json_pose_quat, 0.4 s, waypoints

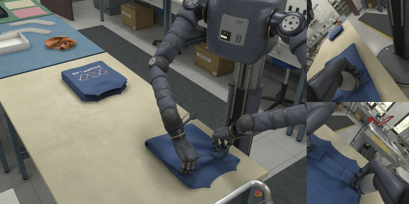R 527 92 840, 0 0 -100, 22 98 0, 2, tips 15 34 125, 22 52 126, 2 50 127, -13 47 122, -28 49 109. L 329 134 838, 0 0 -100, 22 98 0, 0, tips 14 -37 125, 21 -54 126, 1 -51 126, -13 -47 122, -27 -49 109. Base. Camera 1375 626 1783, -64 -55 -54, -65 76 0
{"right": {"position": [0.527, 0.092, 0.840], "rotation": [0.001, 0.111, 0.994, -0.002], "gripper": 0.002, "thumb": [0.015, 0.034, 0.125], "index": [0.022, 0.052, 0.126], "middle": [0.002, 0.050, 0.127], "ring": [-0.013, 0.047, 0.122], "little": [-0.028, 0.049, 0.109]}, "left": {"position": [0.329, 0.134, 0.838], "rotation": [0.000, 0.111, 0.994, 0.000], "gripper": 0.000, "thumb": [0.014, -0.037, 0.125], "index": [0.021, -0.054, 0.126], "middle": [0.001, -0.051, 0.126], "ring": [-0.013, -0.047, 0.122], "little": [-0.027, -0.049, 0.109]}, "base": [0.000, 0.000, 0.000]}

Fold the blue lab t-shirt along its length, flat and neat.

{"right": {"position": [0.529, 0.096, 0.841], "gripper": 0.030, "thumb": [0.015, 0.017, 0.124], "index": [0.021, 0.076, 0.127], "middle": [0.003, 0.077, 0.127], "ring": [-0.015, 0.079, 0.123], "little": [-0.030, 0.080, 0.111]}, "left": {"position": [0.330, 0.138, 0.839], "gripper": 0.029, "thumb": [0.015, -0.018, 0.125], "index": [0.021, -0.078, 0.126], "middle": [0.003, -0.077, 0.126], "ring": [-0.014, -0.080, 0.123], "little": [-0.029, -0.081, 0.111]}}
